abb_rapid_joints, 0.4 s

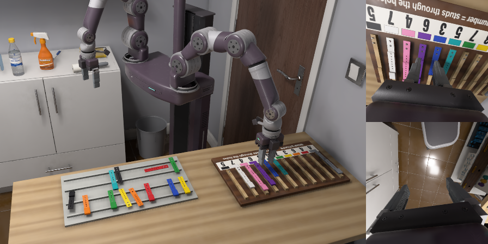R joints 3 -3 31 126 0 26 -3, 307 -202 179, 1 -1 -100, 0 100 -1, 94. L joints 97 39 28 79 1 33 -30, 6 628 69, 1 1 -100, -93 38 0, 32. Torso joints 721. Base. Camera 1026 1266 950, -57 -63 -53, -76 65 3
T_ROB_R: MoveAbsJ [3.1,-3.4,30.5,126.2,-0.5,26.4,-2.6], vmax, fine, tool0;
T_ROB_R: g_MoveTo 94.0;
T_ROB_L: MoveAbsJ [97.2,38.8,27.9,79.4,0.9,33.0,-30.0], vmax, fine, tool0;
T_ROB_L: g_MoveTo 32.2;
Set_torso [720.6];
Set_base [0.0,0.0,0.0];

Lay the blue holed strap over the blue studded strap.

T_ROB_R: MoveAbsJ [3.1,-3.4,30.5,126.2,-0.4,26.4,-2.7], vmax, fine, tool0;
T_ROB_L: MoveAbsJ [85.0,32.2,32.0,87.5,2.0,26.6,-18.9], vmax, fine, tool0;
